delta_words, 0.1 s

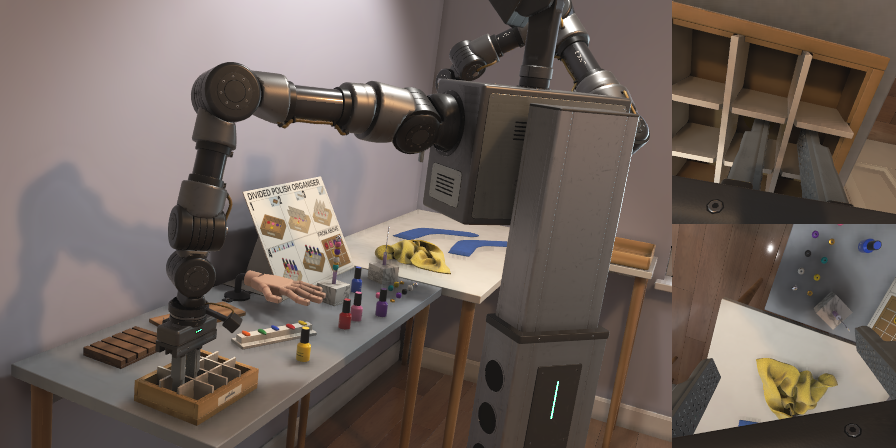R 320 241 1942, 0 100 0, -99 0 -10, 110. L -211 589 1168, 0 100 1, -46 1 -89, 24. Base. Camera 628, 2 23 97, 99 -10 0

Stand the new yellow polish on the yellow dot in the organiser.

R right 0 L up 7 B500500500
